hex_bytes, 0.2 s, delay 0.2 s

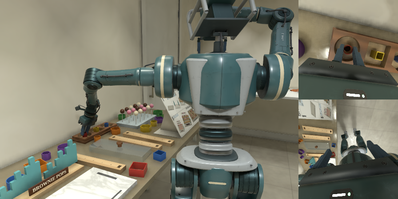R 313 25 1161, 0 100 0, 99 0 -17, 110. L -403 483 1304, -35 92 18, 48 1 87, 27. Base. Camera 527, 0 21 98, 100 2 0

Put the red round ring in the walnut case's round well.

8008008008008008000008008008008008008009E2800800800
